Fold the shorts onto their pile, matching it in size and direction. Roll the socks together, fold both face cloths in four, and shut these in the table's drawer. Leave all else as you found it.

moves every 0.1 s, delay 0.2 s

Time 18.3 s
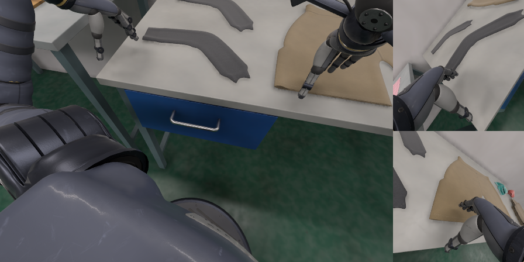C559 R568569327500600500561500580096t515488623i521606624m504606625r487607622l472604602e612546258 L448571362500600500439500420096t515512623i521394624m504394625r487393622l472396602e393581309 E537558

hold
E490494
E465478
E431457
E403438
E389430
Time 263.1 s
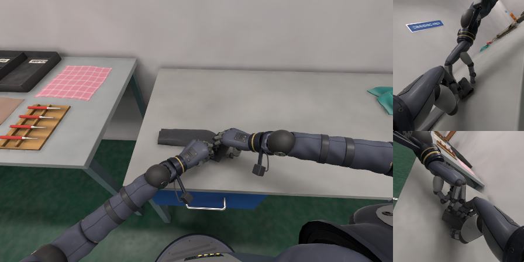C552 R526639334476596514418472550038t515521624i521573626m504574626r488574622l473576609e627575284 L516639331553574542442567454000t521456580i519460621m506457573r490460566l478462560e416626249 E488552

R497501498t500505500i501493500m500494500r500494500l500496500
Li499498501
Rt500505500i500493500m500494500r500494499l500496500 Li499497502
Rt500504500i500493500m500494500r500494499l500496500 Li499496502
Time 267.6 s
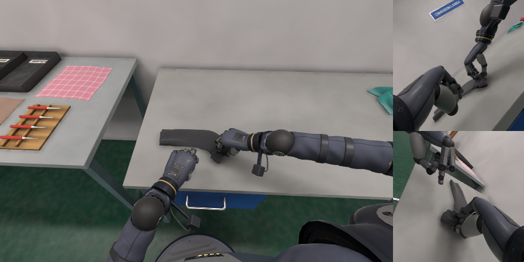C552 R525639334477596514417473549005t515533625i522553626m504554626r487548622l472549610e626576285 L501628318529576557465565432000t521456580i518453624m506457575r490460566l478462560e439633210 E488552

R495489505494498489500i499488496m500494498
R493489505493498488500t502520494
R492489505493497488500
R492489506494496489500
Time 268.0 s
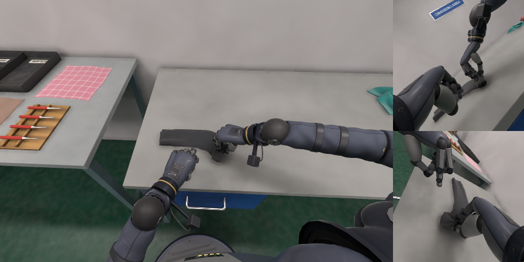C552 R524636334487599508414485549005t515533625i521551626m504554626r487548622l472549610e623574291 L501628318529576557465565432000t521456580i518452625m506457575r490460566l478462560e439633210 E488552

R491489508495496489500
R490490508495495489500i499488495
R489490509495495489500
R489491509495495489500
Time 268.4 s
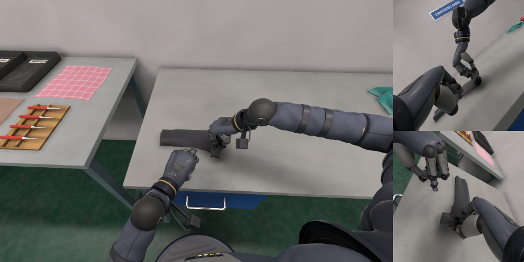C552 R522632337504600498411505545004t515533626i521552626m504553626r487548622l472549610e615575301 L501628318529576557465565432000t521456580i518452625m506457575r490460566l478462560e439633210 E488552

R488494509495495489500
R488497509496495489500
R487499509496494489500
R486500509497494488500m501495497
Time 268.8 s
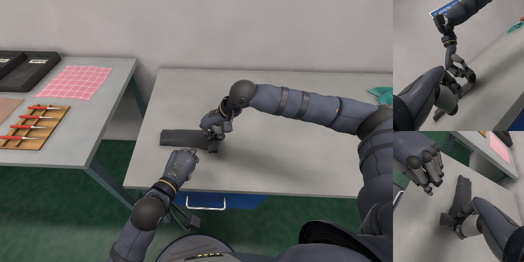C552 R517628341523597490410525536004t515533626i523551626m504553626r487548622l472549610e603574312 L501628318529576557465565432000t521456580i518452625m506457575r490460566l478462560e439633210 E488552

R485501508497494489500
R485502508497494489500
R486503508498494489500
R486503508498493489500
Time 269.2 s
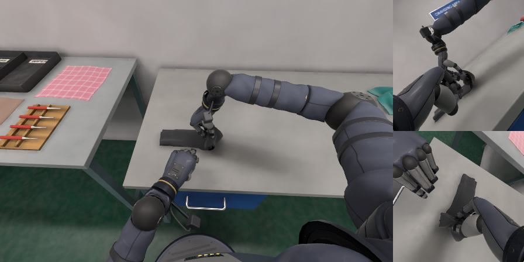C552 R512627345541590487413543526004t516533626i523551626m504553626r487548622l472549610e589573321 L501628318529576557465565432000t521456580i518452625m506457575r490460566l478462560e439633210 E488552

R486504507497493489500
R487505506498494489500
R488507505499494489500
R489509504499494489500
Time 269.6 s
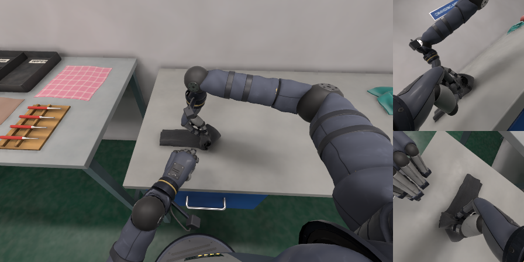C552 R506629348557581488420558515004t516533626i523551626m504553625r487548622l472549610e573572327 L501628318529576557465564432000t521456580i518452625m506457575r490460566l478462560e439633210 E488552

R490510503499494489500
R492508503499496492500t501521493
R495505502499497495500
hold
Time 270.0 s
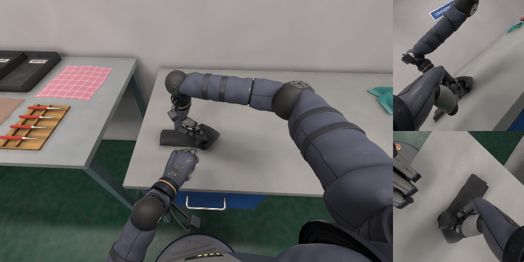C552 R502632350571570492430571507004t516533626i523551626m504553625r487548622l472549610e558572329 L501628318529576557465564432000t521456580i518452625m506457575r490460566l478462560e439633210 E488552

hold
R501500499501500500500 L501500502
R502501498501501499500 L502500504
R503502497500501498500 L503499506
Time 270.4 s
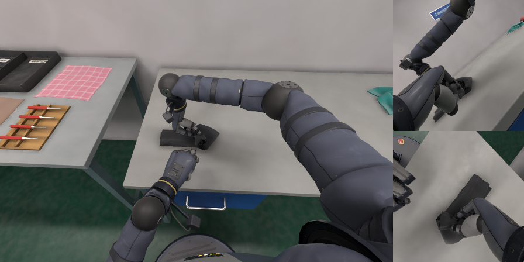C552 R501633351574567494433574504004t516533626i523551626m504553625r487548622l472549610e554572329 L501628318530576557465565432000t521456580i518452625m506457575r490460566l478462560e439633210 E488552

R505503497500501497500e499498501 L504499508
R505503497500501497500 L504499509
R505502497500501497500 L504499509
R505502497 L504499509
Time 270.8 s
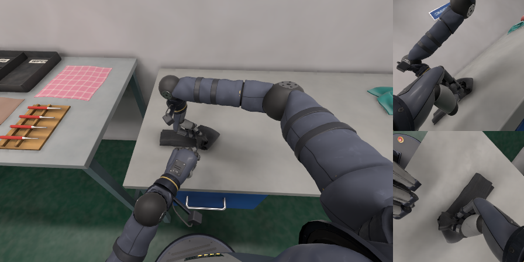C552 R502634350576565493435576505004t516533626i523551626m504553625r487548622l472549610e555572329 L502628320530576557465565432000t521456580i518452625m506457575r490460566l478462560e441634213 E488552

R505503497500501498500 L504500509
R505503496500501497500 L504500508
R504503496500501497500 L503499508
R504502497 L502499507
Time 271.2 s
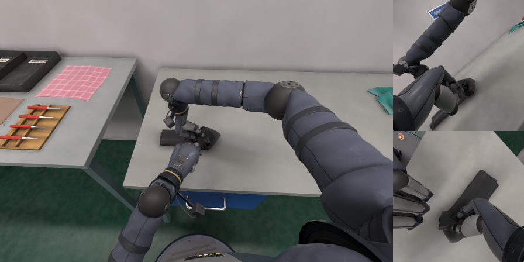C552 R505635348578562492438579507004t516533626i523551626m504553625r488548622l472549610e555572329 L504627325530576557465564432000t521456580i518452625m506457575r490460566l478462560e442635217 E488552

R503501498500500498500 L502500505
hold
hold
hold
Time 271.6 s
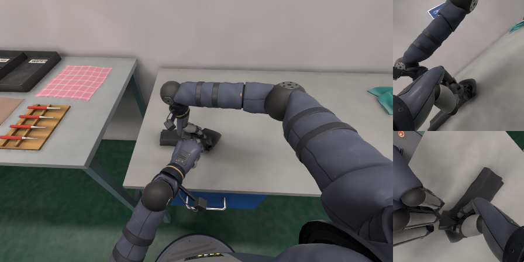C552 R507636347580559492441581507004t516533626i523551626m504553625r488548622l472549610e556572329 L505627328530576557465564432000t521456580i518452625m506457575r490460566l478462560e444635220 E488552

R499502502499500502500t501518494i498491497m500497499r500501500l500502500 L497499497
R498503503t500509497i498501500m500504500r499508500l499507500 L495499494
R498500502500500502500t499497498i499514501m500512500r500516500l499516500 L494500493499501500500
R498496500500500503500t500493499i499516501m500513500r500517500l500518500 L495500493
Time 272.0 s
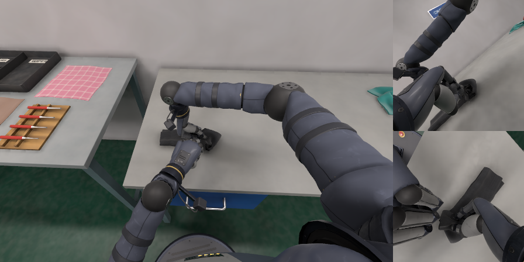C552 R506636348580560491440580507004t516533626i523551626m504553626r487549622l472550610e556572329 L505627327530576557465565432000t521456580i518452625m506457575r490460566l478462560e443635220 E488552

R496495500500500503500t500491500i499518500m500511500r501511499l501512500 L495500493500500500500
R494496501501500504500t500494500i499507498m500505500r500506499l501506500 L496500493
R492498501501500506500t500498500i500500498 L496500494
R490499501501501507500 L495500494
